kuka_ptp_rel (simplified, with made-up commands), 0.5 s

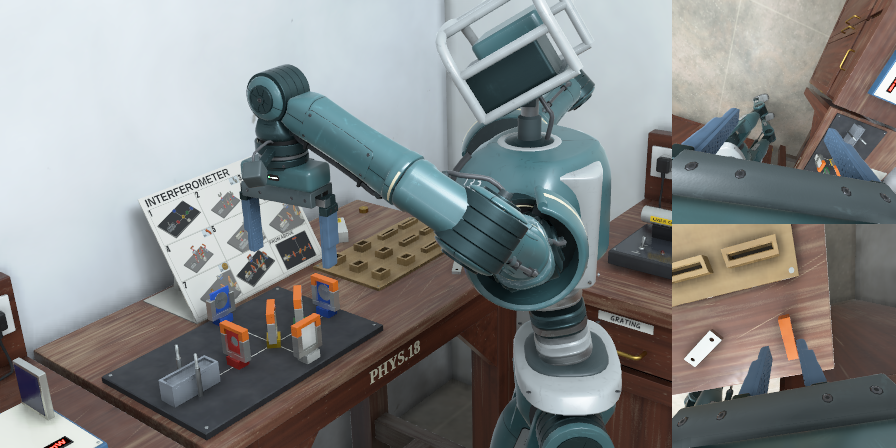R joints 67 122 -111 87 -71 51 -10, 68 -678 909, 0 1 -100, -57 -82 -1, 33. L joints 160 61 -127 93 -58 115 -89, 360 378 1329, 0 1 -100, 89 -46 0, 110. Torso joints 475. Base. Camera 137 1479 1824, 13 -91 -38, -99 -12 -7

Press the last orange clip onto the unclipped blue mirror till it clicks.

R: PTP_REL {A1 1.70, A2 -1.03, A3 -2.69, A4 -2.04, A5 0.63, A6 -0.92, A7 -1.47}
L: PTP_REL {A1 -0.02, A2 -0.03, A3 0.00, A4 0.04, A5 0.02, A6 -0.04, A7 0.05}
